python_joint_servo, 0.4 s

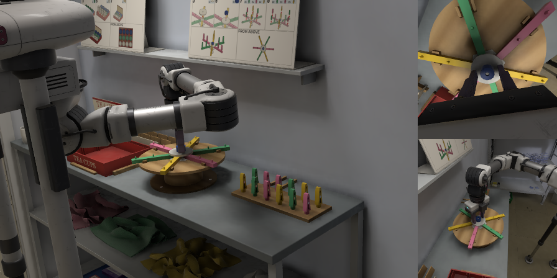R joints 47 92 -85 118 -86 94 107, 660 90 113, 1 0 -100, -59 -81 0, 46. Torso joints 615. Base. Camera -351 -1126 642, 65 70 -31, 71 -70 -7
arm.servo_j([0.820, 1.605, -1.479, 2.063, -1.503, 1.633, 1.875])
arm.gripper.move(0.046)
torso.move(0.615)
base.move(0.000, 0.000, 0.000)

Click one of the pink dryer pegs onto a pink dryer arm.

arm.servo_j([0.832, 1.629, -1.443, 2.047, -1.466, 1.656, 1.854])
